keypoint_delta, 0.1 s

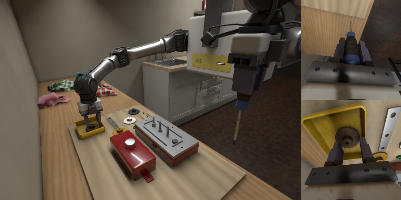R -284 371 628, -1 100 0, 82 1 57, 42. L 206 110 317, 0 100 0, 82 0 57, 29. Base. Camera 427, -1 40 92, 100 3 0

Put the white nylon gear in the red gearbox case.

R533490512501500500501500500 L500500500477500484524500517 B500500500
